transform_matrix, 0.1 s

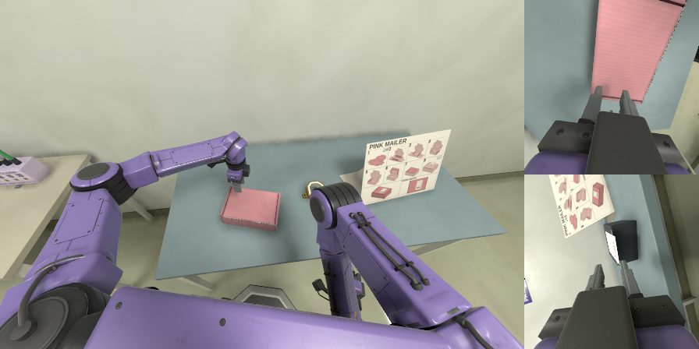R 307 -253 110, 95 -20 -24, -24 5 -97, 31. L 518 150 157, -5 0 -100, -100 4 5, 34. Base. Camera 125 9 750, 61 7 -79, 12 -99 0
right matrix: -0.204 -0.238 0.950 0.307 -0.979 0.046 -0.198 -0.253 0.004 -0.970 -0.242 0.110; gripper: 0.031
left matrix: -0.043 -0.998 -0.052 0.518 -0.999 0.043 -0.002 0.150 0.005 0.052 -0.999 0.157; gripper: 0.034
base: 0.000 0.000 0.000

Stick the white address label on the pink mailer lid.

left matrix: -0.043 -0.998 -0.055 0.518 -0.999 0.043 -0.002 0.150 0.005 0.055 -0.998 0.157; gripper: 0.031
